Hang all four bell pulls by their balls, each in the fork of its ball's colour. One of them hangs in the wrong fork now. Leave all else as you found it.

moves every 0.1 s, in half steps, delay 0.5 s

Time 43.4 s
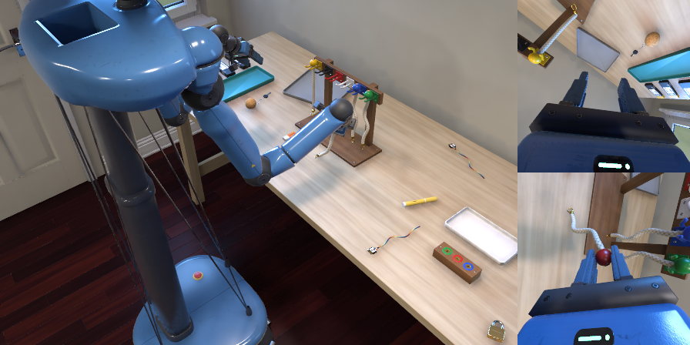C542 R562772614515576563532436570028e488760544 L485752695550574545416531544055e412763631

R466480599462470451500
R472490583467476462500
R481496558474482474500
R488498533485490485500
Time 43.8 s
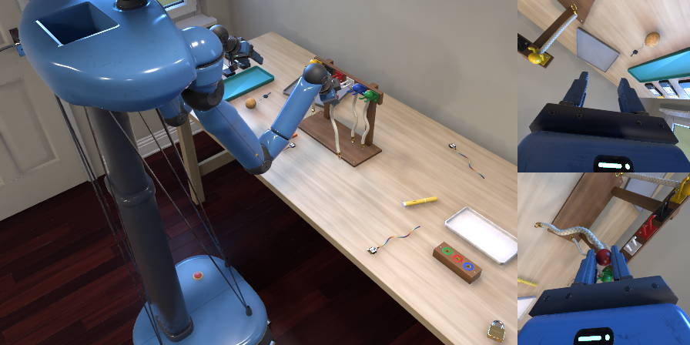C542 R556752632536575556477449583028e488757556 L485752695550574545416531544055e412763631

R495498515493496494500
R498500505497498497500
hold
hold
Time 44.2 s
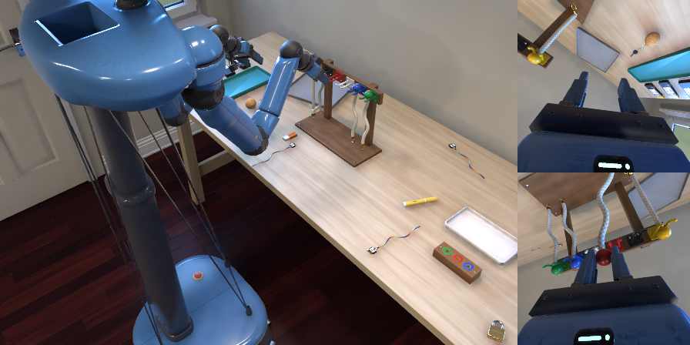C542 R549747654552573544446489583028e485751572 L485752695550574545416531544055e412763631

hold
hold
hold
hold
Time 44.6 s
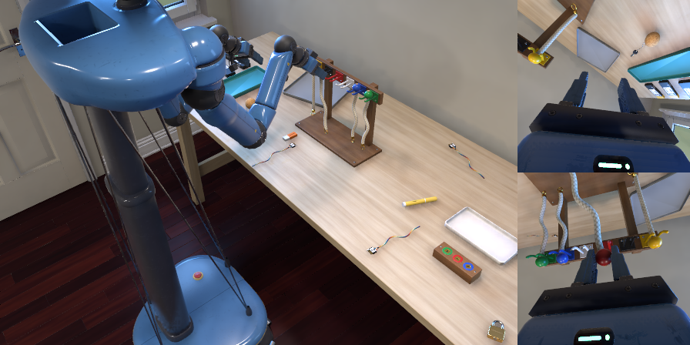C542 R547747658555573540441500581028e484749576 L486752695550574545416531544055e412763631

hold
R507500506
R516504513
R527508523
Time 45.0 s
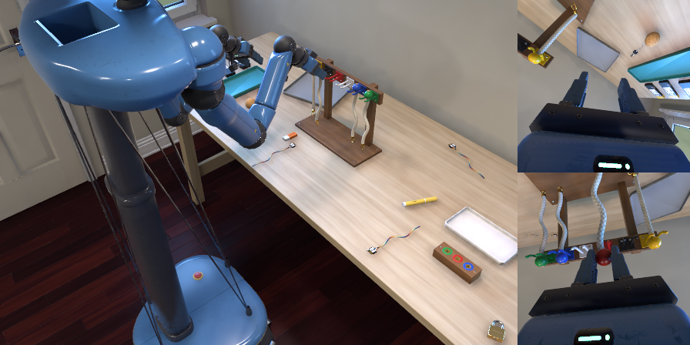C542 R547747659556573541441500581028e484749576 L485752695550574545416531544055e412763631

R536510528
R538510527
R532510525501498502500
R526508520
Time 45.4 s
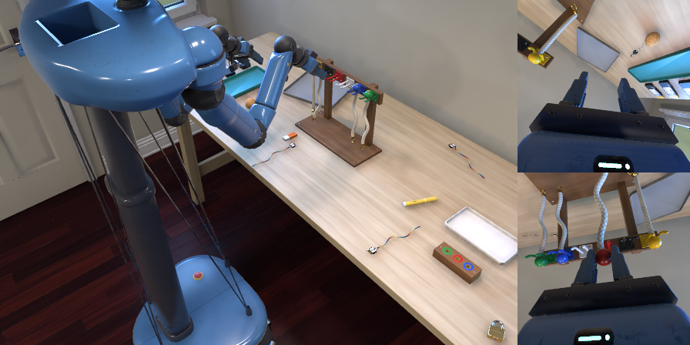C542 R548747659556573541441500581028e484749576 L485752695550574545416531544055e412763631

R521510513500500500500
R515514509
R510518504
R507516501
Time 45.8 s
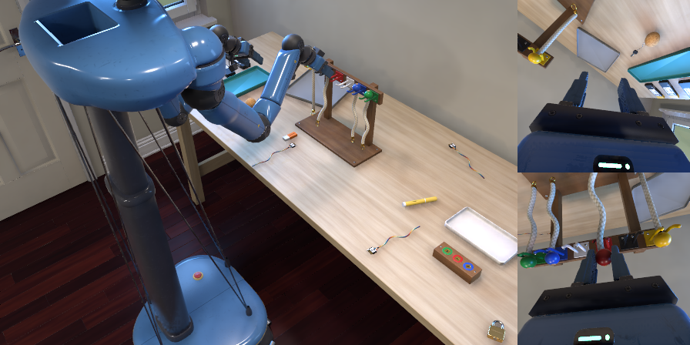C542 R555750665555573540441500581028e488745580 L485752695550574545416531544055e412763631

R504514500500500500516
hold
hold
hold
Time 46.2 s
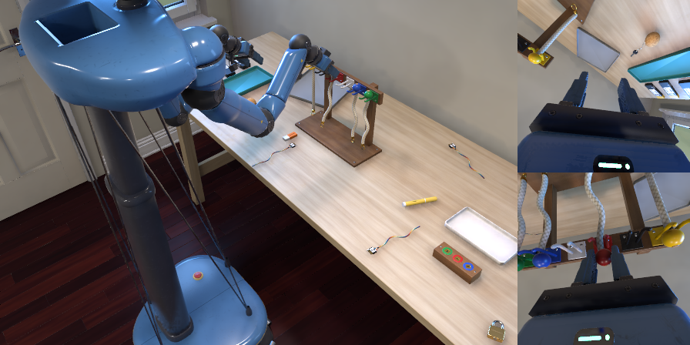C542 R560753668555573541441500581028e491742582 L486752695550574545416531544055e412763631

R497500499
hold
hold
hold
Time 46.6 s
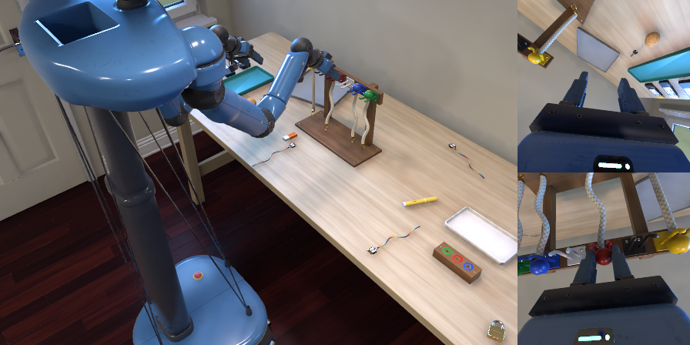C542 R561755669555573541441500581038e491742581 L486752695550574545416531544055e412763631

R493490494
R486478487500500500511
R472464475
R460452463
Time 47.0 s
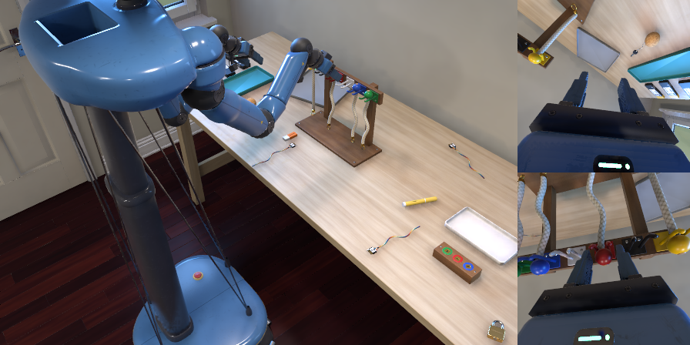C542 R561756669555573541441500581044e491743581 L485752695550574545416531544055e412763631

R450446448
R445448436
R446452429
R451460432
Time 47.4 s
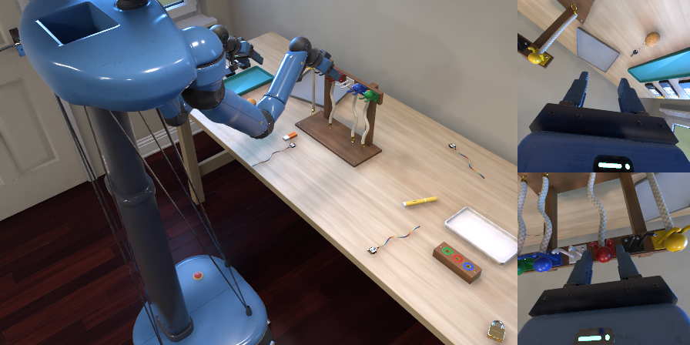C542 R560753667555573541441500581044e490743581 L486752695550574545416531544055e412763631

R462472447
R476484464
R489492485 L500500500
R497498497
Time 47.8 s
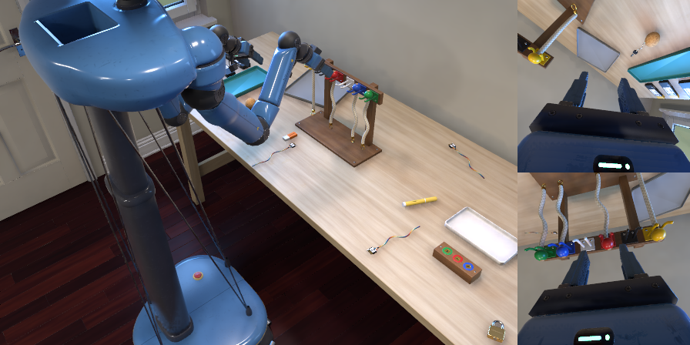C542 R548741654555573541441500580055e485749575 L485752695550574545416531544055e412763631

hold
hold
hold
hold
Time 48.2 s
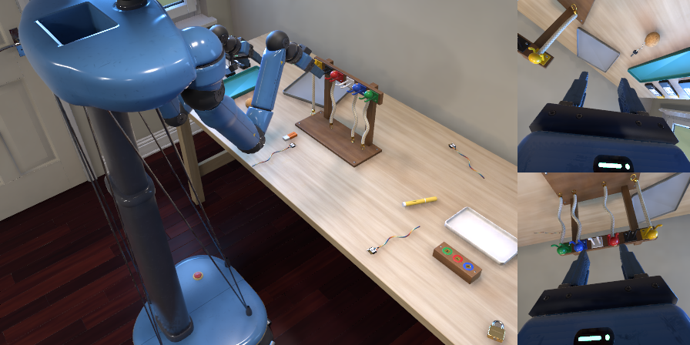C542 R541736644555573541441499580055e483751572 L485751695550574545416531544055e412763631

hold
hold
hold
hold
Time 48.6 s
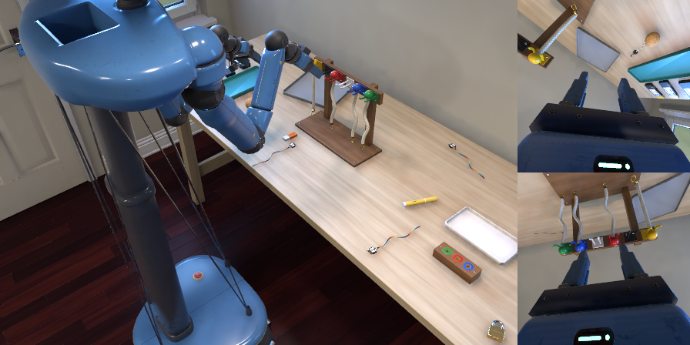C542 R540736644555573541441500581055e482751573 L486752695550574545416531544055e412763631

hold
hold
hold
hold
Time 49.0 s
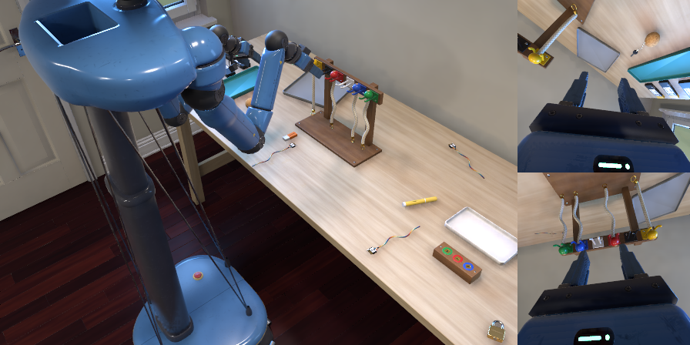C542 R540735644555573541441500581055e482751573 L485752695550574545416531544055e412763631

hold
hold
hold
hold
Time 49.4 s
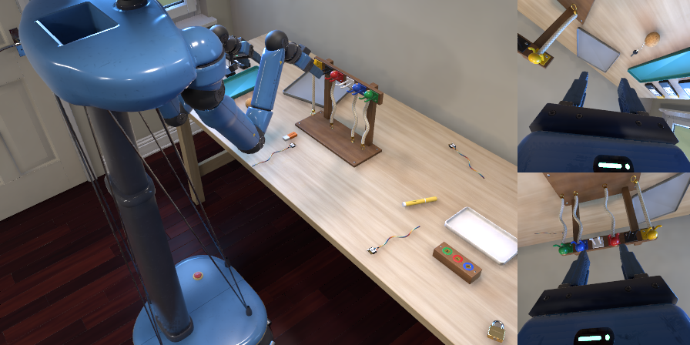C542 R540735644555573541441500581055e482751573 L485752695550574545416531544055e412763631

done
